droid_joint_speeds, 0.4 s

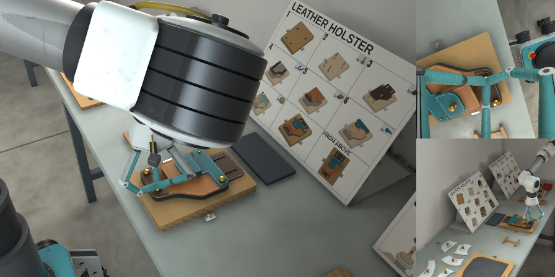R joints 80 51 -116 116 -114 63 122, 342 -181 25, 0 0 -100, -65 76 0, 0, tips 0 -4 166, 5 3 167, -4 3 167. Torso joints 408. Base. Camera 133 -782 704, 36 67 -64, 88 -47 0

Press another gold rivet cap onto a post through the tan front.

[0.04, 0.00, 0.02, 0.00, 0.05, 0.03, -0.03, 1.00, 0.000, -0.014, 0.002, 0.013, 0.008, 0.004, -0.015, 0.008, 0.004, 0.001, 0.000, 0.000, 0.000]
